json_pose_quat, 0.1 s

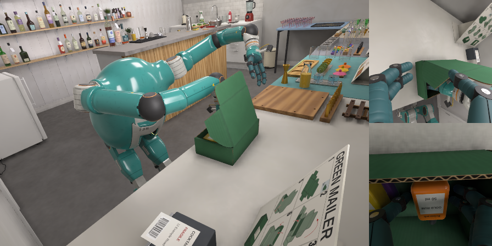R 492 166 822, 26 6 -96, -17 99 1, 73, tips 0 -44 146, 12 49 146, -12 43 146. L 515 324 1022, 49 -51 -71, -2 -82 57, 65, tips 0 42 145, 12 -40 146, -12 -40 147. Base. Camera 974 -503 1326, -67 58 -47, 69 72 -11
{"right": {"position": [0.492, 0.166, 0.822], "rotation": [0.132, -0.085, 0.988, 0.017], "gripper": 0.073, "thumb": [0.000, -0.044, 0.146], "index": [0.012, 0.049, 0.146], "middle": [-0.012, 0.043, 0.146]}, "left": {"position": [0.515, 0.324, 1.022], "rotation": [0.292, 0.922, 0.068, 0.243], "gripper": 0.065, "thumb": [0.000, 0.042, 0.145], "index": [0.012, -0.040, 0.146], "middle": [-0.012, -0.040, 0.147]}, "base": [0.000, 0.000, 0.000]}

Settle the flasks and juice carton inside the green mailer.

{"right": {"position": [0.492, 0.166, 0.827], "rotation": [0.132, -0.085, 0.987, 0.015], "gripper": 0.077, "thumb": [0.000, -0.045, 0.146], "index": [0.012, 0.054, 0.146], "middle": [-0.012, 0.044, 0.146]}, "left": {"index": [0.012, -0.041, 0.146], "middle": [-0.012, -0.041, 0.147]}}
